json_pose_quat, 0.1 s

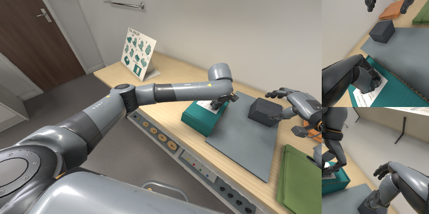R 507 -348 993, 53 6 -85, 84 7 53, 71, tips 17 3 124, 28 91 125, 6 91 125, -17 91 121. L 550 -173 889, -10 10 -99, -69 71 14, 0, tips 14 -38 122, 23 -47 124, 6 -50 124, -13 -52 121. Base. Camera 126 19 1317, 63 16 -76, 24 -97 0
{"right": {"position": [0.507, -0.348, 0.993], "rotation": [0.183, 0.651, 0.707, 0.207], "gripper": 0.071, "thumb": [0.017, 0.003, 0.124], "index": [0.028, 0.091, 0.125], "middle": [0.006, 0.091, 0.125], "ring": [-0.017, 0.091, 0.121]}, "left": {"position": [0.550, -0.173, 0.889], "rotation": [0.027, 0.376, -0.924, -0.064], "gripper": 0.000, "thumb": [0.014, -0.038, 0.122], "index": [0.023, -0.047, 0.124], "middle": [0.006, -0.050, 0.124], "ring": [-0.013, -0.052, 0.121]}, "base": [0.000, 0.000, 0.000]}

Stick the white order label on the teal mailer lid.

{"right": {"position": [0.507, -0.348, 0.994], "rotation": [0.185, 0.652, 0.706, 0.206], "gripper": 0.076, "thumb": [0.017, 0.001, 0.124], "index": [0.028, 0.092, 0.125], "middle": [0.006, 0.093, 0.125], "ring": [-0.017, 0.092, 0.121]}, "left": {"position": [0.550, -0.174, 0.883], "rotation": [0.028, 0.376, -0.924, -0.064], "thumb": [0.015, -0.041, 0.121], "index": [0.024, -0.049, 0.124]}}
